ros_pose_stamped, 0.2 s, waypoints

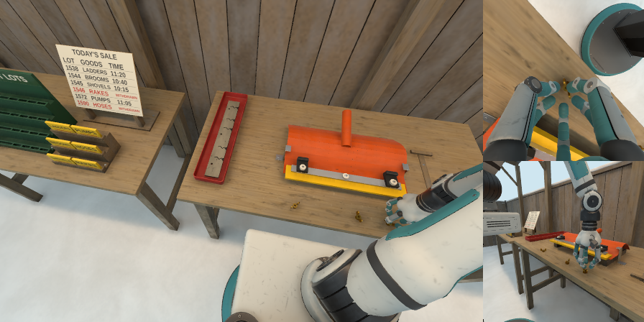R 360 -306 45, 0 0 -100, 17 99 0, 29, tips 0 -23 146, 21 -7 146, 13 18 146, -13 18 146, -21 -7 146. Base. Camera 9 198 833, 52 10 -85, 20 -98 0
pose: {position: {x: 0.3604, y: -0.3060, z: 0.0454}, orientation: {x: 0.084, y: 0.996, z: 0.000, w: 0.001}}
gripper: {position: 0.0292}
thumb: {thumb_x: 0.0000, thumb_y: -0.0231, thumb_z: 0.1463}
index: {index_x: 0.0215, index_y: -0.0072, index_z: 0.1459}
middle: {middle_x: 0.0132, middle_y: 0.0183, middle_z: 0.1463}
ring: {ring_x: -0.0129, ring_y: 0.0181, ring_z: 0.1461}
little: {little_x: -0.0214, little_y: -0.0069, little_z: 0.1461}
base: {forward: 0.0000, left: 0.0000, turn_left: 0.000}

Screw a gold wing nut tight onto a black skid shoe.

pose: {position: {x: 0.3611, y: -0.3063, z: 0.0446}, orientation: {x: 0.084, y: 0.996, z: 0.000, w: 0.001}}
gripper: {position: 0.0302}
thumb: {thumb_x: 0.0000, thumb_y: -0.0235, thumb_z: 0.1461}
index: {index_x: 0.0217, index_y: -0.0076, index_z: 0.1461}
middle: {middle_x: 0.0138, middle_y: 0.0190, middle_z: 0.1466}
ring: {ring_x: -0.0133, ring_y: 0.0187, ring_z: 0.1463}
little: {little_x: -0.0222, little_y: -0.0071, little_z: 0.1464}
base: {forward: 0.0001, left: -0.0001, turn_left: 0.000}
